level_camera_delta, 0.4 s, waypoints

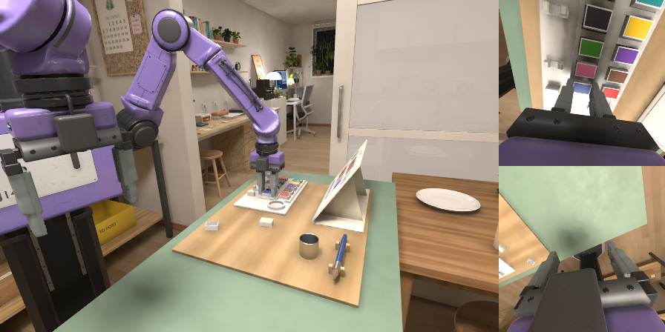R -209 141 299, 0 100 0, -68 0 -73, 94. L 41 333 761, -1 100 0, 90 0 -44, 31. Base. Camera 371, -2 31 95, 100 5 0

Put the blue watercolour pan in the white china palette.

R500500500 L500501500500500500515 B500500500
